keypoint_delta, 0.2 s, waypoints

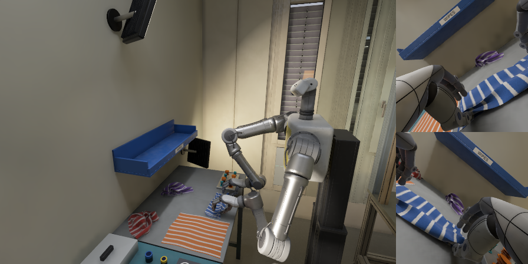R 186 796 1291, -50 85 17, -80 -53 27, 33, tips 15 26 134, 25 75 135, 6 75 136, -11 75 131. L 112 795 1116, -51 85 17, 80 53 -27, 33, tips 15 -26 134, 25 -75 136, 7 -75 135, -11 -75 131. Base. Camera 831, 0 28 96, 100 1 0

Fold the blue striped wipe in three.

R502495500506504497498500500t500500500m500500500r500500500 L502495500499499500506505497t500500500i500500500m500500500r500500500 B500500500
